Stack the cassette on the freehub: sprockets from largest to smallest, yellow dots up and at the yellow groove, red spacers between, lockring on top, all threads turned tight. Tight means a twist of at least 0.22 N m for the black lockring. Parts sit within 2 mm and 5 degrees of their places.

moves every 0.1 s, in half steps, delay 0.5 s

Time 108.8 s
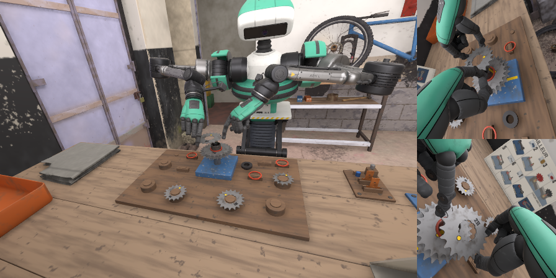C525 R485571400485599497504497400021t515522624i515571625m506544574r490540566l478538560e440515494 L524571397502600500600498504000t533422594i529390621m506460564r490462559l478463554e631533402

hold
Rt502503499 L498500503
R506498502500496504500 L497506505501498506500
R506498502501494510500 L498510506501496510500
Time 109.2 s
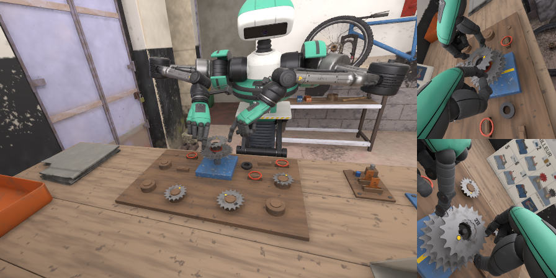C525 R487574399485599497503498400021t515522625i515571625m506544574r490540566l478538560e440515492 L527574396503600500600497503000t533422594i529390621m506460564r490462559l478463554e632534403

R509500501 L500512504502496508500
R509504501 L499510502
R506508502t502503500 L498508503i500492496
R505506503 L496504502
R503504502 L496502502
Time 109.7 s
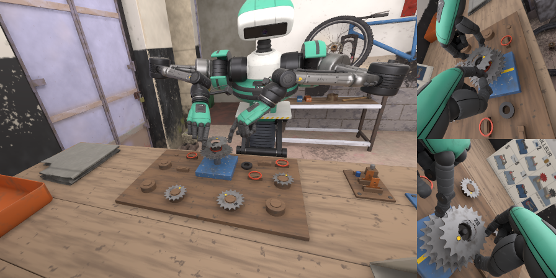C525 R487574399482598497505498400020t515522624i515571625m506544574r490540566l478538560e441515491 L526575397500600501600500504000t533422594i529390621m506460564r490462559l478463554e634535403

L494500501
L496500500
R506500499500500500500 L498500496
R507500500500502500500t503503500 L500500496499502502500
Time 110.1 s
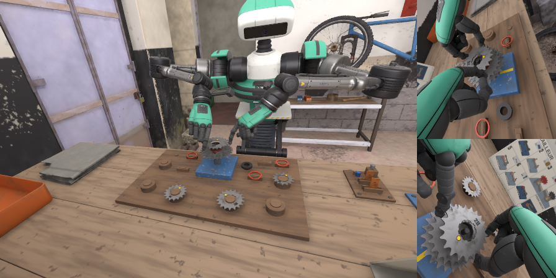C525 R487575399481598497505498400020t515522624i515571625m506544574r490540566l478538560e441515490 L527577398498600502600501505000t533422594i529390621m506460564r490462559l478463554e635537404

R509502501
R508502503500498500500 L500498504500498500500
R505500503500492500500i500496500 L498498511500492500500i501492496
R502500504 L495500511
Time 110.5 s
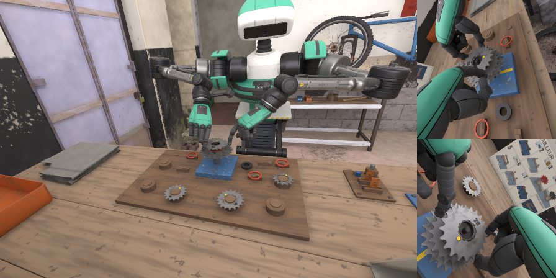C525 R487576399481598497505498400020t515522624i515571625m506544574r490540566l478538560e441515490 L526577397499600502600501505000t533422594i529390621m506460564r490462559l478463554e635537403

R502500501 L492500505
R504502500500502500500t503502500 L494500494500504500500i501493497
R504502500500506500500 L496500491500508500500i501492497
Ri501496499 L499500494500504500500
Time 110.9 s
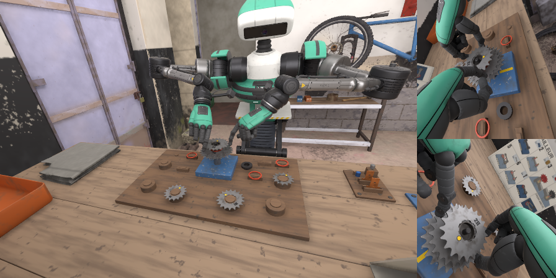C525 R487576399481598497506498400020t515523624i515572625m506544574r490540566l478538560e441515490 L527578398498600501600502506000t533422594i529390621m506460564r490462559l478463554e635537404

R504500500500498500500 L498500503500498500500i500493497
R506500502 Li500492497
Ri501497499
hold
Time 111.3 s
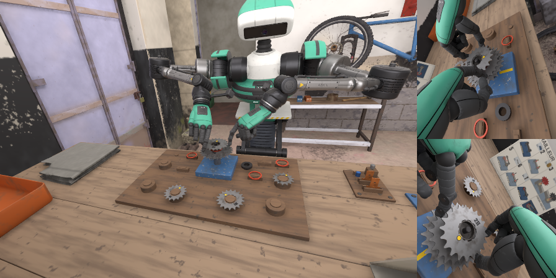C525 R487576399480598497505498400020t515522625i514571626m506544574r490540566l478538560e441515490 L527578397498600501600502505000t533422594i529390621m506460564r490462559l478463554e635537404

hold
R504502500 L499500502
R503504499
R502506501t503503499i502497500 L502502501
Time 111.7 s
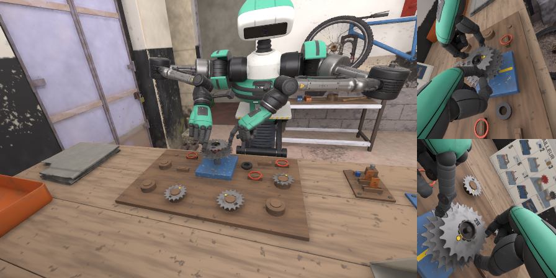C525 R487577399480598497505498400020t515522625i515571625m506544574r490540566l478538560e441515490 L527578397499600501600501505000t533422594i529390621m506460564r490462559l478463554e635537404

R499504502t503500499i502500500 L506502502
R487502501t502493499i501507500 L522500502i500493497
R474498500t502490500i501510500e496498517 L538496503
R468490498t499491500i499510500 L541492502i499502501
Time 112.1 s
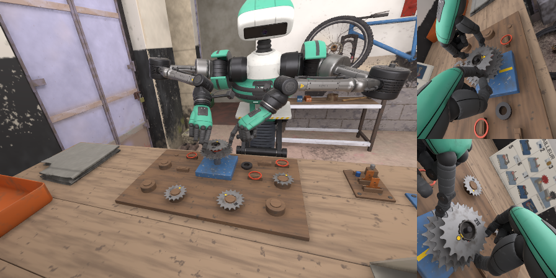C525 R487577399480598497505498400020t515522625i515571625m506544574r490540566l478538560e441516490 L527579397499600501600501505000t533422594i529390621m506460564r490462559l478463554e635537404

R471486498t498495500i499505500 L529488502i500505502
R481492500 L515492502i500506502
R491496499 L504496500i500505502
hold
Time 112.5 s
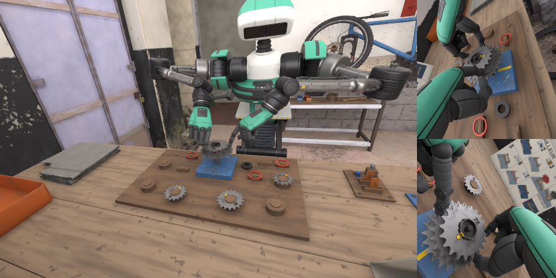C525 R485578399480598497506498400025t517519624i516575625m506544574r490540566l478538560e440516492 L530579397498600501600502505000t533422594i529383619m506460564r490462559l478463554e639537405

hold
R502490501 L500488500
R504482500 L500476500
R516474501501500498500 L503456499
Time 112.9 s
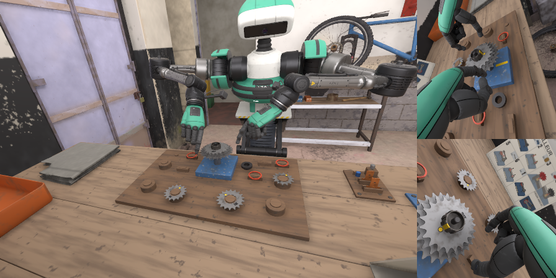C525 R481576399480598497506498400036t516512624i515582625m506544574r490540566l478538560e440516494 L535577398498600501600502505000t533422594i529388621m506460564r490462559l478463554e643536406

R533474500500502496500 L510442499500498500500
R559480497 L527426496500492500500
R579494496500504496500e518478450 L546420494500486500500e536462511
R591506494500504493500e524478437 L567424491500480500500e554462523
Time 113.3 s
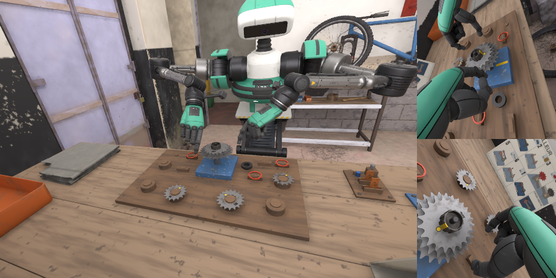C525 R480575399480598497506498400036t516512624i515582625m506544574r490540566l478538560e440516494 L535576398498600501600502505000t533422594i529390622m506460564r490462559l478463554e643536406

R594512494500504493500e530484431 L581432488501476498500
R596514495500504493500e532484431 L590438486501474498500
R595520496500504493500 L594448486501472498500
R595522496500504493500 L597456486501470498500
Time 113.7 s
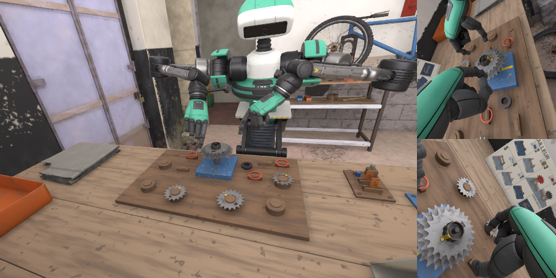C525 R489571398483598497505498400036t516512624i515582625m506544574r490540566l478538560e442512488 L538563397498600501600502509000t533422594i529390622m506460564r490462559l478463554e647530407

R593524495500504493500 L600462485501470498500
R593526495500504493500e550506430 L602466485501470498500
R593526495500504493500e556508431 L603468483501470498500
R593528495500502493500e561506434 L602470485501470498500
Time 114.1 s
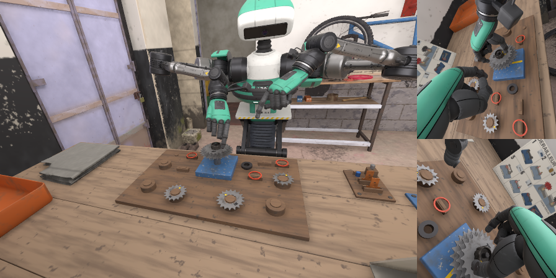C525 R508574397487599498501498400036t516512624i515582625m506544574r490540566l478538560e448509474 L555550395498600501597502526000t533422594i529390622m506460564r490462559l478463554e661525415

R590530496500504493500 L602474485499470497500
R583530496500504493500 L600476485499472497500
R576528496500502493500 L594480486499472497500
R562524497499502494500 L581484488501476498500
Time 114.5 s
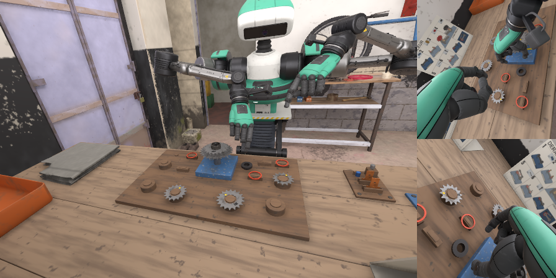C525 R527579396492600498498498400036t516512624i515582625m506544574r490540566l478538560e459510459 L575542392498600501589501546000t533422594i529390622m506460564r490462559l478463554e674524429

R549520498498502496500 L565488491501480498500
R534516498499502497500e528508482 L545492493501486498500
R520514498e519504489 L528494494500492500500
R508506498 L514496497500496500500
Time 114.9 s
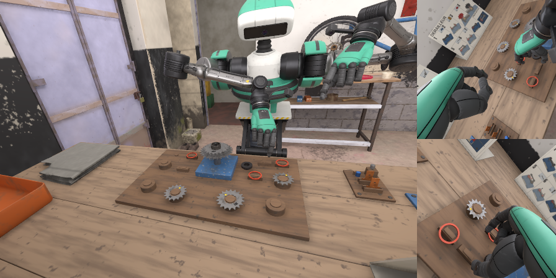C525 R546585395497600499496499400036t516512624i515582625m506544574r490540566l478538560e471514448 L596537389499600500578501563000t533422594i529390622m506460564r490462559l478463554e683524443

R502502501498500499500
hold
hold
R498504496
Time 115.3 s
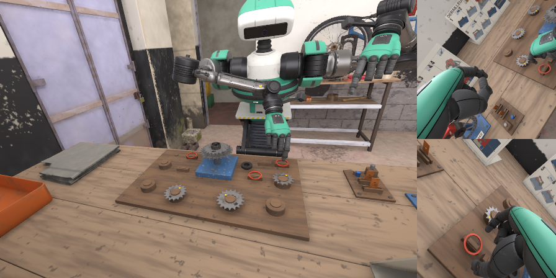C525 R555589395499600498495498400036t516512624i515582625m506544574r490540566l478538560e477517443 L608535387500600501569500573000t533422594i529390622m506460564r490462559l478463554e685524450

R498510492
R496518491
R497524493
R499524497
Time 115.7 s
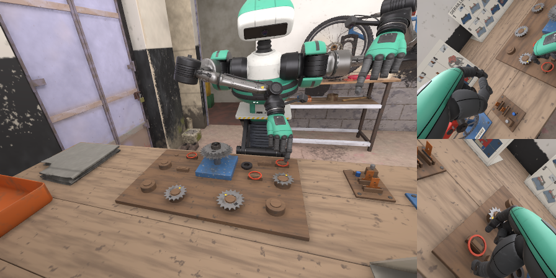C525 R556590395500600498494498400036t516512624i515582625m506544574r490540566l478538560e478517443 L609535387499600500568500573000t533422594i529390622m506460564r490462559l478463554e686524450

R500522500
R500514500
R500510500
hold
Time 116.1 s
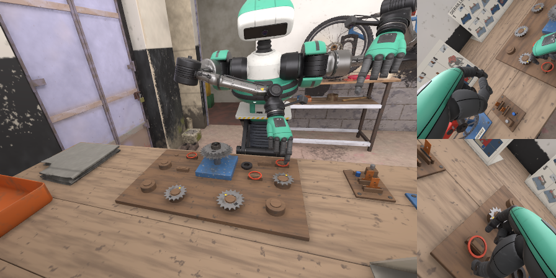C525 R555592393500600498494498400036t516512624i515582625m506544574r490540566l478538560e478519443 L609535387500600500568500573000t533422594i529390622m506460564r490462559l478463554e685524450

R500502500
hold
Rt499507500i499494500
Rt499512500i499489500
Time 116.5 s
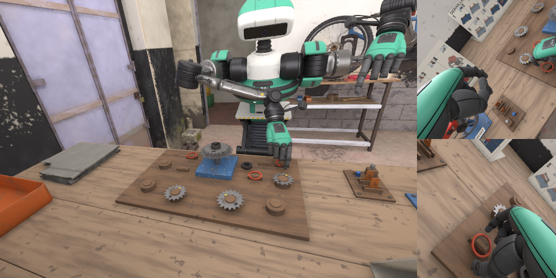C525 R555596393500600498494498400036t516512624i515582625m506544574r490540566l478538560e478521442 L609535387500600500568500573000t533422594i529390622m506460564r490462559l478463554e685524450

Rt500505500i500496500r500500499l501501500
Rt500499500i500499500
Rt501500500i501497500
Rt500506499i501492499m500500498r500500498l500500499
Rt500511499i501488498m500500497r500500497l500500497
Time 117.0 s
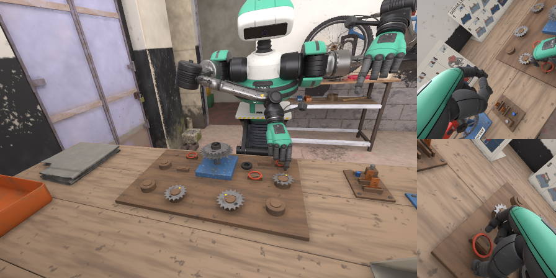C525 R555597393500600498494498400031t515515624i515578625m506544574r490540566l478538560e478521442 L609535387500600500568500573000t533422594i529390622m506460564r490462559l478463554e685524450

Rm500500497r500500497
Rt501511498i501489498m500500497r500500497l501500497
Rt501512498m500500497r500500497
Rm500500497l501501498
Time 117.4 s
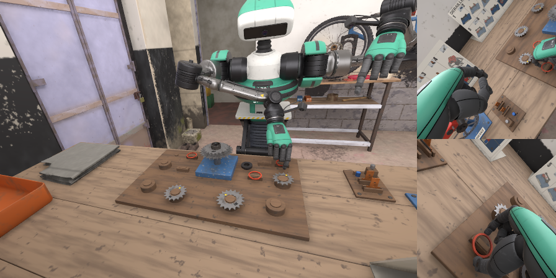C525 R555597393500600498494498400025t515519624i515573625m506544574r490540565l479539559e478521442 L609535387500600500568500573000t533422594i529390622m506460564r490462559l478463554e685524450

Rm500500497r500500497l500500498
hold
R500494500m500500497r500501497l500500498
R500488500
